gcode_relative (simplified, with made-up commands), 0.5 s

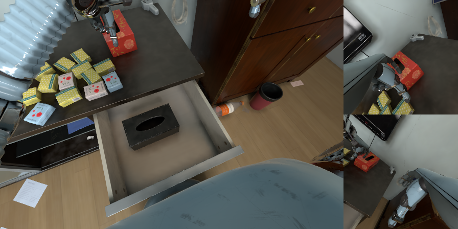R 523 -292 856, 0 0 -100, 100 0 0, 108, tips 16 23 126, 25 155 127, 7 155 127, -11 156 122, -28 156 103. L 740 -14 696, -10 0 -99, -99 12 10, 43, tips 16 -43 127, 16 -135 127, 7 -69 82, -9 -63 71, -20 -60 62. Camera 241 -24 1011, 39 -16 -91, -39 -92 0

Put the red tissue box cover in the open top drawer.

T1 G91 G1 X0.0 Y-0.3 Z-0.1
T2 G91 G1 X45.1 Y-14.8 Z-2.0 A0.2 B-0.1 C9.7 S43.0
